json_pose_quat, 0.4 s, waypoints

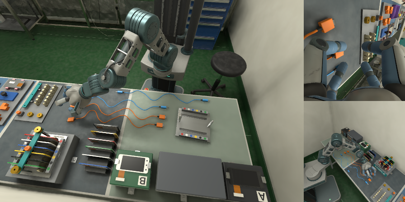R 594 -301 75, 17 -76 -62, -60 -58 55, 52, tips 0 -36 157, 35 0 157, 0 35 157, -36 0 157. Base. Camera 822 217 689, -51 -18 -84, -34 94 0
{"arm": {"position": [0.594, -0.301, 0.075], "rotation": [0.380, 0.864, -0.254, 0.211], "gripper": 0.052, "thumb": [0.000, -0.036, 0.157], "index": [0.035, 0.000, 0.157], "middle": [0.000, 0.035, 0.157], "ring": [-0.036, 0.000, 0.157]}, "base": [0.000, 0.000, 0.000]}

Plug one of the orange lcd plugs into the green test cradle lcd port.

{"arm": {"position": [0.603, -0.274, 0.076], "rotation": [0.349, 0.890, -0.130, 0.262]}}
